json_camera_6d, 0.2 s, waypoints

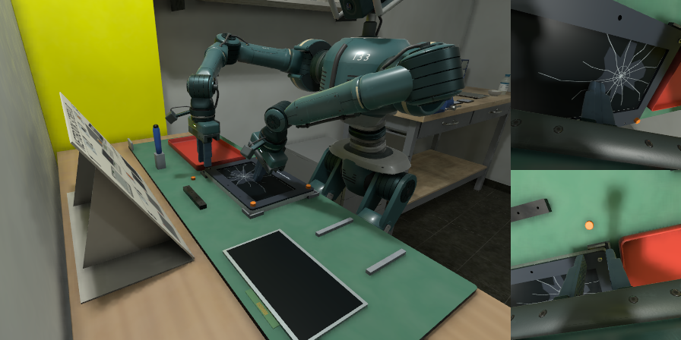R -148 -29 858, -3 91 41, -54 -36 76, 29. L 7 18 821, -25 67 69, -48 -71 51, 0. Base. Camera 392, 2 -91 -41
{"right": {"position": [-0.148, -0.029, 0.858], "rotation": [-0.839, 0.201, -0.505, -0.543, -0.358, 0.759], "gripper": 0.029}, "left": {"position": [0.007, 0.018, 0.821], "rotation": [-0.838, 0.207, -0.505, -0.484, -0.709, 0.513], "gripper": 0.000}, "base": [0.000, 0.000, 0.000]}

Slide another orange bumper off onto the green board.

{"right": {"position": [-0.067, -0.057, 0.900], "rotation": [-0.845, 0.206, -0.494, -0.535, -0.357, 0.766], "gripper": 0.029}, "left": {"position": [0.006, 0.024, 0.824], "rotation": [-0.838, 0.210, -0.504, -0.486, -0.707, 0.514], "gripper": 0.000}, "base": [0.000, 0.000, 0.000]}
